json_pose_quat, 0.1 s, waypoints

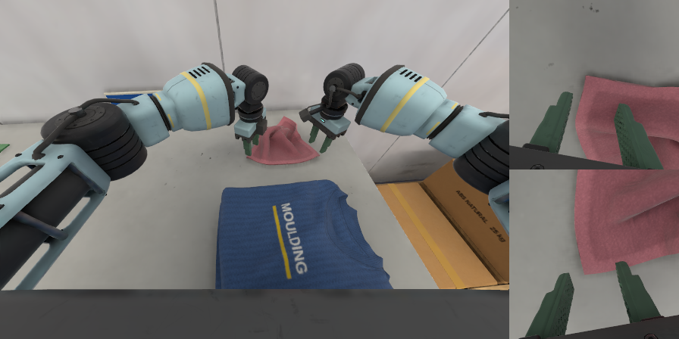R 629 -214 856, 2 1 -100, 86 51 2, 43. L 618 8 855, 2 -2 -100, 89 -45 3, 43. Base. Head 0 52. Camera 202 0 1264, 62 0 -79, 0 -100 0
{"right": {"position": [0.629, -0.214, 0.856], "rotation": [0.006, 0.496, 0.868, 0.007], "gripper": 0.043}, "left": {"position": [0.618, 0.008, 0.855], "rotation": [0.014, 0.851, 0.526, 0.004], "gripper": 0.043}, "base": [0.000, 0.000, 0.000], "head": [0.000, 0.908]}

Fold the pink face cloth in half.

{"right": {"position": [0.628, -0.214, 0.850], "rotation": [0.012, 0.501, 0.865, 0.013]}, "left": {"position": [0.619, 0.008, 0.850], "rotation": [0.007, 0.847, 0.532, 0.002]}, "head": [0.013, 0.908]}
